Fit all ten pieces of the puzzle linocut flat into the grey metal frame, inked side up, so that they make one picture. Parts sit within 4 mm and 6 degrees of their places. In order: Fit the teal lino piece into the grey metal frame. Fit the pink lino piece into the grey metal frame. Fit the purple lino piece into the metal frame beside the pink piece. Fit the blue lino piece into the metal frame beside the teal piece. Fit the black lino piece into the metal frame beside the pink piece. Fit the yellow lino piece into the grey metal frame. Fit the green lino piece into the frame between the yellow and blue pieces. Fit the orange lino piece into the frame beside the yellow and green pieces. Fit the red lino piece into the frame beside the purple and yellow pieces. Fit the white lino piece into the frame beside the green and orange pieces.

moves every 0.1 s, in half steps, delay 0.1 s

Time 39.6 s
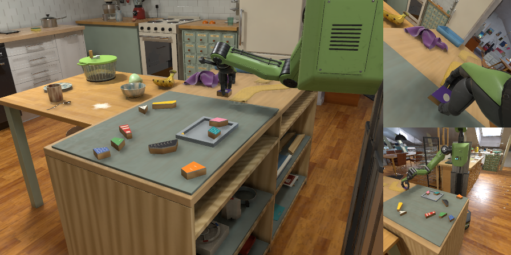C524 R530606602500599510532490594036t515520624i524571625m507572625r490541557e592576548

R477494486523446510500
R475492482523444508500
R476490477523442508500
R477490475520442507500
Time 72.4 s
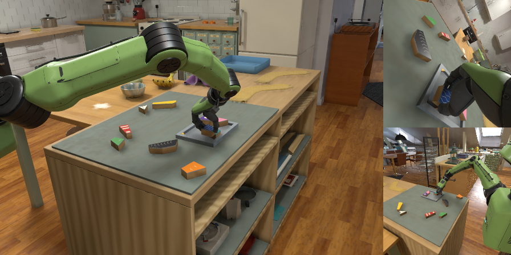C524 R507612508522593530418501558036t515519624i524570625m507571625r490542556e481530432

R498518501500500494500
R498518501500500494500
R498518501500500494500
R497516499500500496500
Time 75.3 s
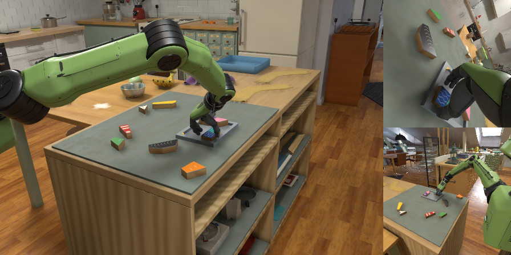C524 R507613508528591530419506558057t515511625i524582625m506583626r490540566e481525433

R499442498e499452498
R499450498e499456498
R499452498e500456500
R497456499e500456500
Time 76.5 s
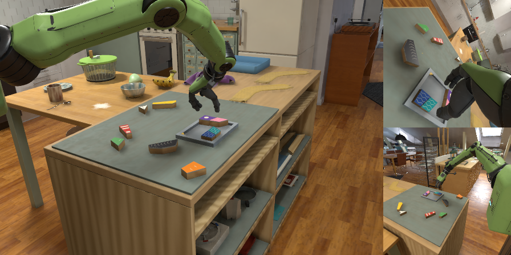C524 R507592508528591530419506558057t515511625i524582625m506583626r490540566e482506433

R488504496498504507500t500502500i500499500m500499500
R473514491493508515500t500507500i500497500m500496499r500500499
R449526485487516527500t500503500i500499500m500498500r501500500
R429534478480524538500t500499500r500500501
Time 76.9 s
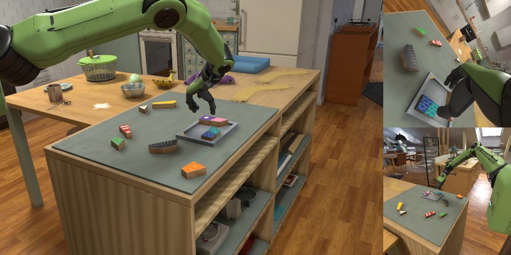C524 R501596506519595523423500564050t515515625i524581625m506581625r490540565e482506432

R416540470476528543500t500498500r500500501
R412540465473530547500
R414536464472530545500
R421532466473528540500
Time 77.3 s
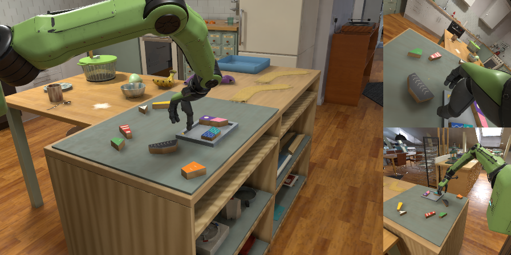C524 R481604498489599503441491580053t515513625i524581625m506581626r490540566e483510431

R441522473479520529500
R464512484487512518500
R482506492493506509500
hold
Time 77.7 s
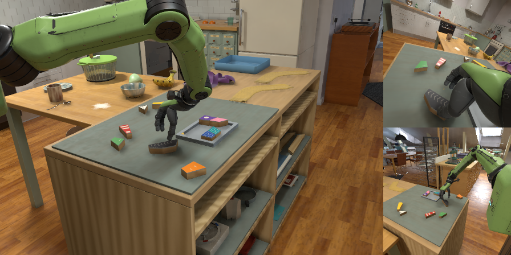C524 R471608494474596494451492587053t515513625i524581625m506581626r490540566e483512429

hold
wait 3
R503498501
hold
hold
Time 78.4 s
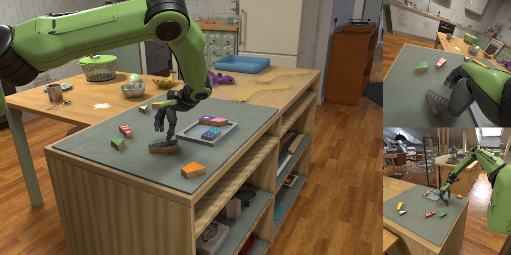C524 R472608494474596494451492587053t515513625i524581625m506581626r490540566e483512429

hold
R498512501500500496500
R496526501500502489500
R496536501502502482500
R496538500502502478500t500504500i500496500m500495500
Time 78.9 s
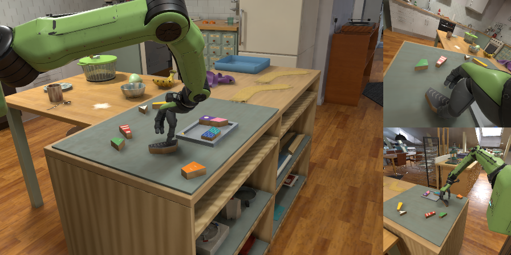C524 R472611494479598494452495587053t515513625i524581625m506581626r490540566e483513431

R495532498501502480500t500505500i500495500
R497520499499502487500t500505500i500495500m500494500
R500510500500500494500t500504500i500495500m500494500
Rt500504500i500495500m500494500
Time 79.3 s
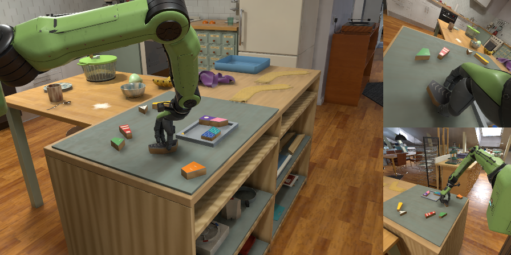C524 R471617493491599495452500588043t515518625i524576625m506575626r490540566e483513432

Rt500504500i500495500m500494500
Rt500501500i500499500m500499500
Rt500507498i499497499m500497498r500500499
Rt501513498i499495499m500495498r500500497
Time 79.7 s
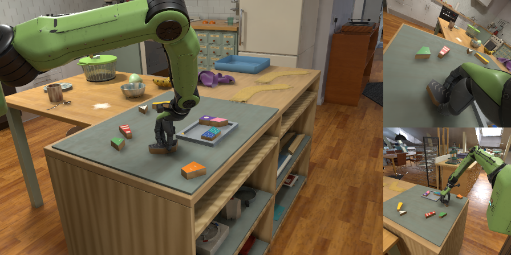C524 R472617493491600495452500588039t515518625i524573626m506572626r490540566e483513432

Rt501516497i499493499m500493498
Rr500500497
Rt501515497i499492498m500492497r500500497
R500492500500500504500r500500497
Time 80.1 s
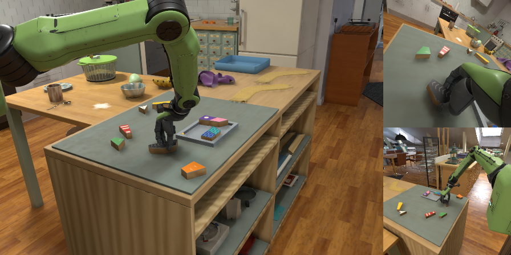C524 R472617493491599495452500588037t515520624i524573626m506571626r490540563e483513432

R501482502500500511500r500500497
R503468503500500517500
R508456503500500522500m499492498r500501497
R519454510505508519500
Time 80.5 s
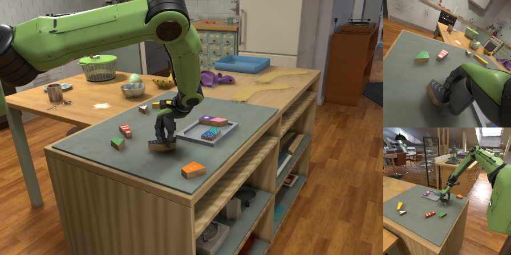C524 R472612494482598495452496588036t515520624i523572625m507571625r490540559e483512430

R530460518511518511500
R546474525518532502500i500493499r500501499
R559488531521542494500
R566496533524550491500
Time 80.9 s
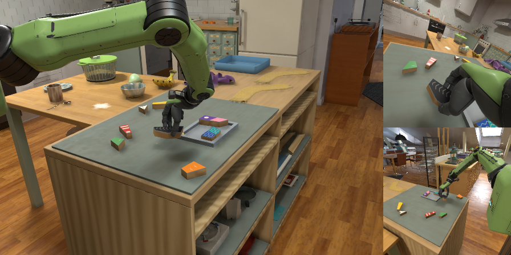C524 R480605499476597509469484594037t515520624i524573625m506571625r490542557e484517420

R567498530524552489500r500501499
R567500524524554489500
R567500519522556490500
R565498514520556490500
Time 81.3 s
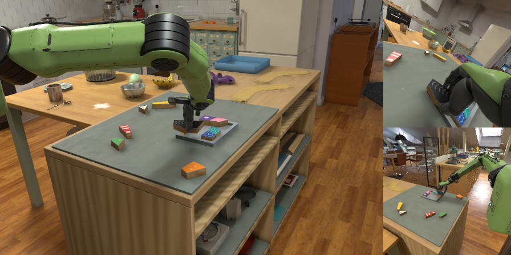C524 R495605506492594532505469595037t515520624i524573625m506571625r490543556e484529408

R565498507518556491500
R563498502517556494500
R561496496516558496500
R557496491516558496500
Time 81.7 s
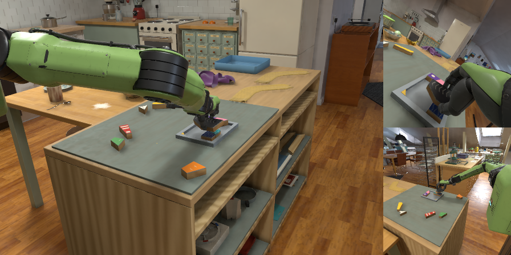C524 R510604507512590543541456580037t515520624i524573625m506571625r490543556e481543401

R557496487515558499500
R554496484513558501500
R551496483510558505500
R549496483509558507500
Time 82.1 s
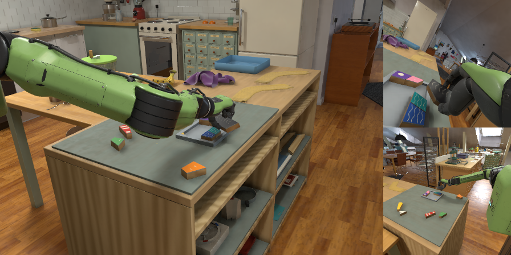C524 R523603504531585542570450550037t515520624i524573625m506571625r490543556e476560400

R551496483506558511500
R547496482505558513500
R543496479504556516500
R540496476501556519500
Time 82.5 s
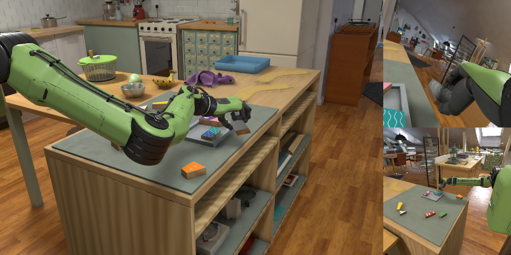C524 R533603499539587531589456513037t515520624i524573625m506571625r490543556e471575411

R537498473500554523500
R532500473501554525500
R529500470500552528500
R522500468498550529500
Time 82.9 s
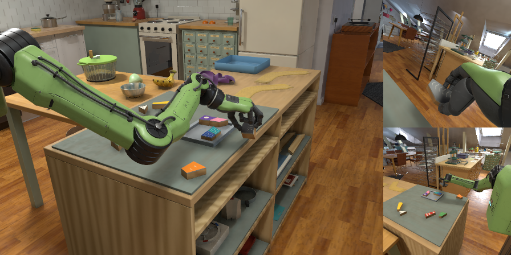C524 R541604494532593517593473475037t515520624i524573625m506571625r490543556e470579427

R518500468499550530500
R512500470499546530500
R505498474499538526500
R499498481499526520500
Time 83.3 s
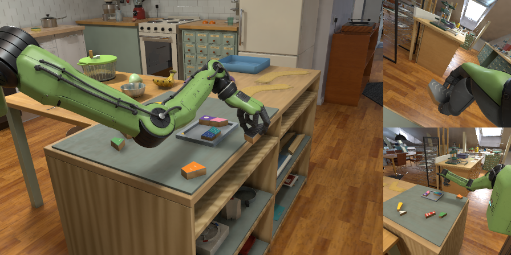C524 R543605487514599508582493444037t515520624i524573625m506571625r490543556e471575440

R497498486499516513500
hold
R499498498500502500500
hold
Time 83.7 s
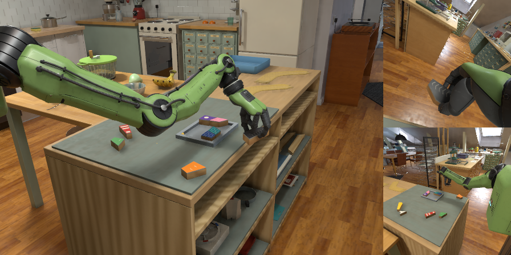C524 R543605485507600507576499435037t515520624i524573625m506571625r490543556e472573443

hold
B500500501
B500500510
B500500527
R497500503 B500500545
